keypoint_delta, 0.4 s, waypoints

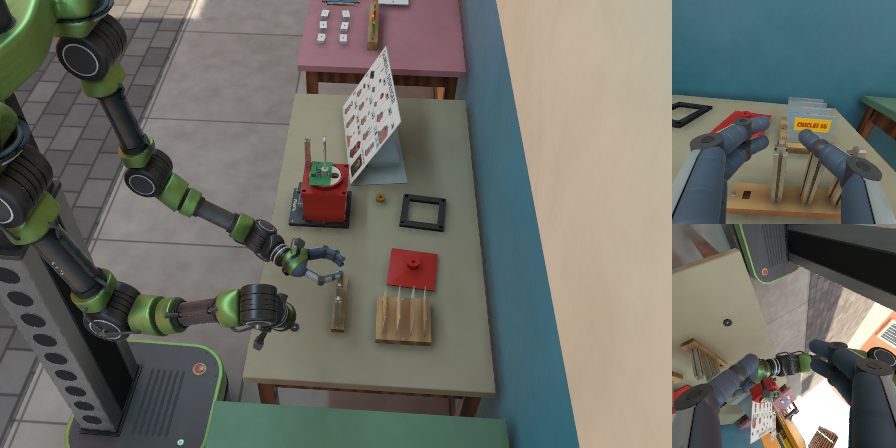R -175 1260 887, -37 71 60, -85 -52 10, 55, tips 0 -37 145, 12 35 146, -12 36 146. L 5 1399 1121, 99 14 -7, -7 0 -100, 31, tips 0 25 145, 12 -23 147, -12 -24 146. Base. Camera 1538, 0 74 68, 100 0 0

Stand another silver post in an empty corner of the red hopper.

R500500500504503499497498500t500500500i500500500m500500500 L501543501499499495500499504t500499500i500499500m500500500 B500500500
